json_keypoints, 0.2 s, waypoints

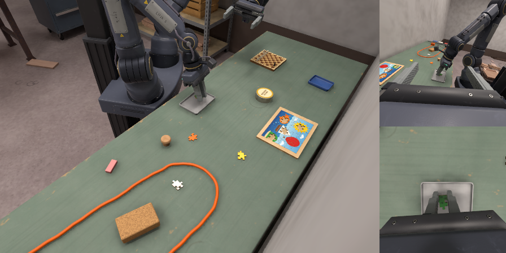R 319 -202 34, 29 -11 -95, -37 -93 0, 19. L 415 50 235, -35 -93 -7, -93 34 10, 110. Base. Camera 418 -929 638, -13 67 -73, 98 21 1
{"right": {"points": [283.8, -188.1, 147.8, 325.9, -183.3, 33.9, 311.5, -219.8, 33.8]}, "left": {"points": [456.7, 162.5, 243.5, 354.2, 72.5, 241.6, 475.7, 28.1, 229.0]}, "base": [0.0, 0.0, 0.000]}

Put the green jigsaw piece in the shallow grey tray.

{"right": {"points": [284.0, -188.7, 144.2, 325.8, -184.6, 30.2, 312.0, -219.7, 30.1]}, "left": {"points": [456.9, 162.4, 243.5, 354.3, 72.4, 241.5, 475.9, 28.0, 229.0]}}
